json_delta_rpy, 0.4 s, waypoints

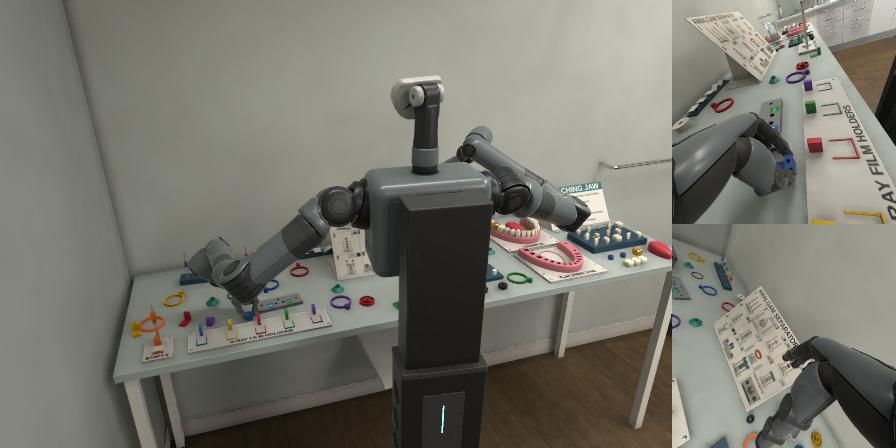R 481 -200 1170, 0 0 -100, 77 64 0, 96, tips 17 -13 122, 29 106 123, 6 107 125, -18 107 121. L 300 500 875, -28 -12 -95, -55 83 6, 4, tips 15 -32 123, 25 -61 125, 6 -44 70, -13 -40 62. Base. Camera -1068 326 1754, 91 -8 -40, -11 -99 -4

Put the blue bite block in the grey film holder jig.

{"right": {"position": {"x": 0.1, "y": 0.1, "z": 0.0}, "thumb": {"thumb_x": -0.1, "thumb_y": 0.1, "thumb_z": 0.0}, "index": {"index_x": 0.0, "index_y": -0.1, "index_z": 0.0}, "middle": {"middle_x": 0.0, "middle_y": -0.1, "middle_z": 0.0}, "ring": {"ring_x": 0.0, "ring_y": -0.1, "ring_z": 0.0}}, "left": {"position": {"x": -0.8, "y": 0.5, "z": 8.8}, "grip": 0.00, "thumb": {"thumb_x": 2.7, "thumb_y": -10.1, "thumb_z": -2.7}, "index": {"index_x": -1.0, "index_y": 10.1, "index_z": -3.2}, "middle": {"middle_x": 0.0, "middle_y": 0.0, "middle_z": -3.8}, "ring": {"ring_x": 0.0, "ring_y": 0.0, "ring_z": -3.8}}}
